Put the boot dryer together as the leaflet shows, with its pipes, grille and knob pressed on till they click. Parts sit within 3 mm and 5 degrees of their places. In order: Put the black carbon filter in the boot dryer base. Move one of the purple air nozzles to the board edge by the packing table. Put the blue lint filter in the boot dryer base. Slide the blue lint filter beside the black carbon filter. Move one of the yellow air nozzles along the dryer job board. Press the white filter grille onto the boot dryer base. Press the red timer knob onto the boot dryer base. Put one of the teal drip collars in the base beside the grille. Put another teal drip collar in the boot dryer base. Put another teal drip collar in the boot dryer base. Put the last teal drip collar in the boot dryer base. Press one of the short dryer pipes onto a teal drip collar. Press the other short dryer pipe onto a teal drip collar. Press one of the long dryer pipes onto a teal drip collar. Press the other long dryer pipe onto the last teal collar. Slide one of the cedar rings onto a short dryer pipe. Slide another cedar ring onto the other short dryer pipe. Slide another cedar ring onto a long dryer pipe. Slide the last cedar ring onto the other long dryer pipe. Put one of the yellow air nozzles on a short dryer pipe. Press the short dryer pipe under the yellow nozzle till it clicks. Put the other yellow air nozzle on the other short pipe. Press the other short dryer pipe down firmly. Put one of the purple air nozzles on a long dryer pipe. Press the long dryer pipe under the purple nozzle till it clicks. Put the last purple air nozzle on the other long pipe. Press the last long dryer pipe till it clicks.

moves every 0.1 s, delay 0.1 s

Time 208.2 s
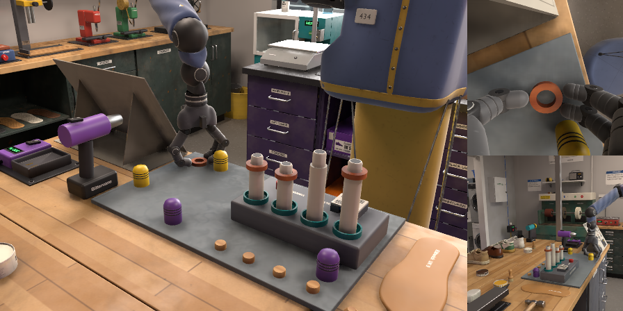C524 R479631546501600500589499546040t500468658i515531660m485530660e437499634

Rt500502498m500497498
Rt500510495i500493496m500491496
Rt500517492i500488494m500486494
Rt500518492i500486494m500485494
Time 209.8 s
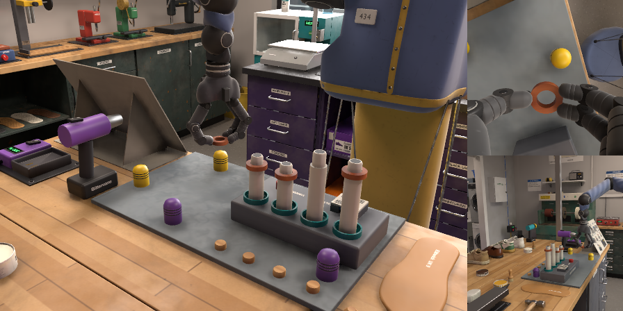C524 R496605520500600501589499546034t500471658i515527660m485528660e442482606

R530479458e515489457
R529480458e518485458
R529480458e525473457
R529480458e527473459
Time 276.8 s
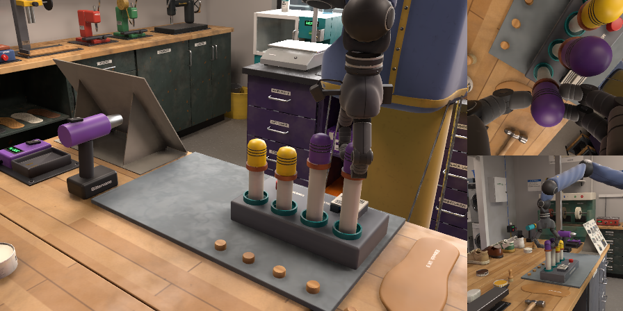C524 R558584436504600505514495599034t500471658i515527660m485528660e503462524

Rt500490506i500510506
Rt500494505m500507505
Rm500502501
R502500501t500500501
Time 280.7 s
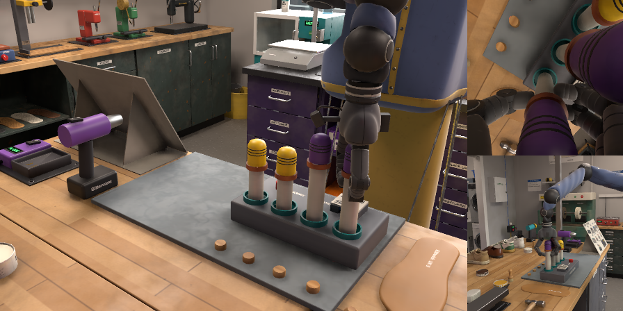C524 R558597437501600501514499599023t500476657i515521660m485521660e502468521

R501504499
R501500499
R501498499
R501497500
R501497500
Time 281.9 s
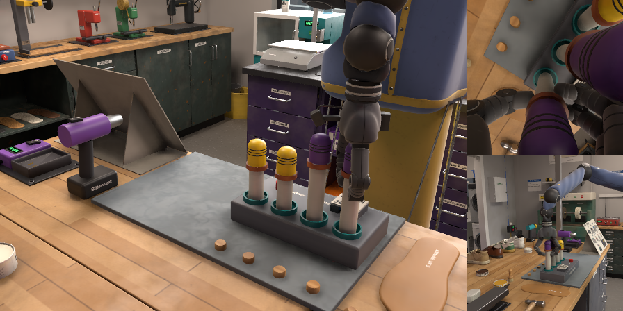C524 R558596437500600500514500599025t500474658i515521661m485522661e502468522

Rt500492501i500509499m500509499
Rt500489505i500516505m500516505
R502499500t500490506i500513506m500512506
Rm500507504
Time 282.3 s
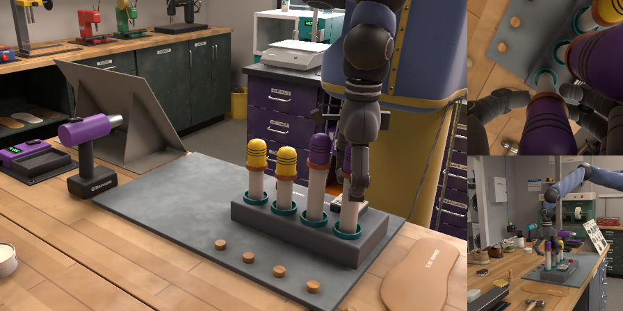C524 R558596437500600500514500599042t500467660i515531662m485532662e502468522

hold
R501493501
R501481501
R502467501
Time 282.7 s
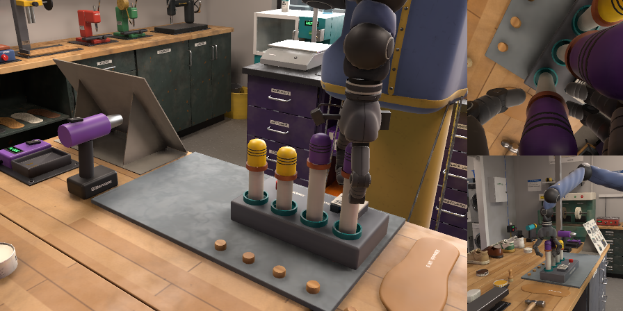C524 R558595437500600500514500599055t500461664i515538666m485538666e502467522

R503456501t500499500
R506450505e506471511
R510450512e506469513
R517456519
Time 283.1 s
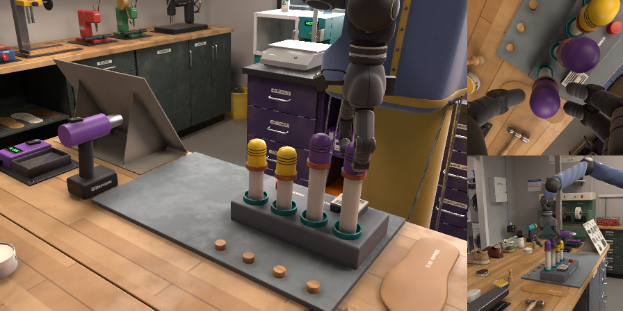C524 R559578438500600499514501599056t500460664i515538666m485539666e503456527

R522463527
R527471533
R530477536
R528483533
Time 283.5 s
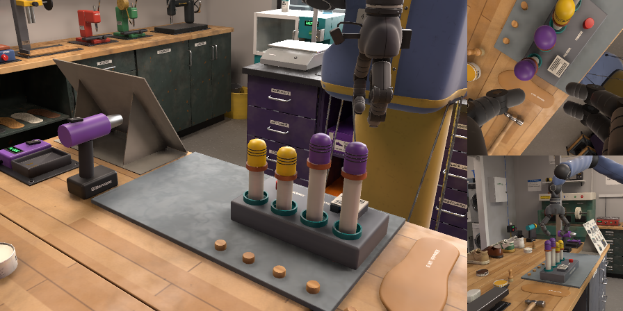C524 R566563447500600499514501599056t500460664i515538666m485539666e502446534

R522488526501500500500e501491506
R514493516
R508497508501500500500
hold
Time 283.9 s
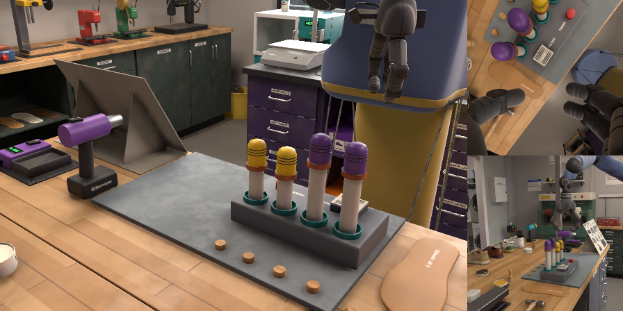C524 R576556460500600499514501599056t500460664i515538666m485539666e503441537

hold
hold
hold
hold
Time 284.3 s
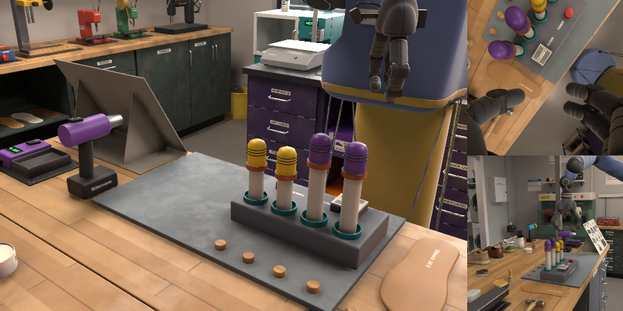C524 R576556460500600500514501599056t500460664i515538666m485539666e503441537

hold
hold
hold
hold
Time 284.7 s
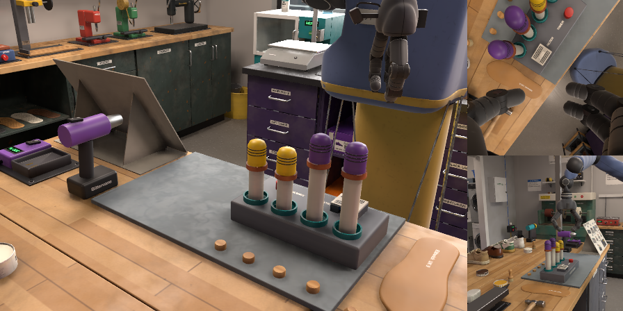C524 R576556461500600500514500599056t500460664i515538666m485539666e503441537

hold
hold
hold
hold
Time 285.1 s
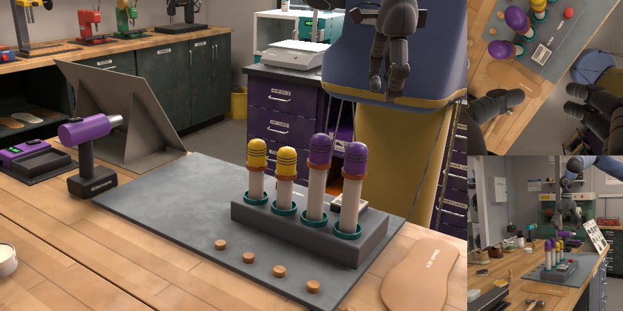C524 R576556461500600500514500599056t500460664i515538666m485539666e503441537

done
